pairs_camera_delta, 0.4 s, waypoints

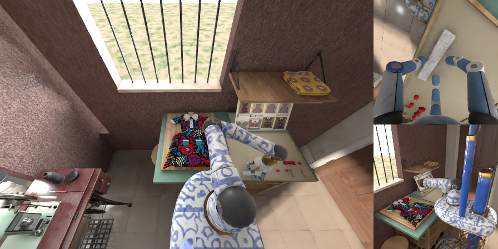R 428 291 781, -1 63 78, 1 -78 63, 46, tips 0 -31 147, 27 16 146, -27 16 146. Base. Head 0 52. Camera 828, 0 -62 -78

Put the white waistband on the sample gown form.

position x=-1 y=+11 z=+12 rotation rx=-0.1 ry=+0.4 rz=+0.6 grip=+1 thumb thumb_x=+0 thumb_y=-1 thumb_z=+0 index index_x=+0 index_y=+0 index_z=+0 middle middle_x=+0 middle_y=+0 middle_z=+0 | base forward=+0 left=+0 turn_left=+0.0 | head pan=+0.1 tilt=+0.0
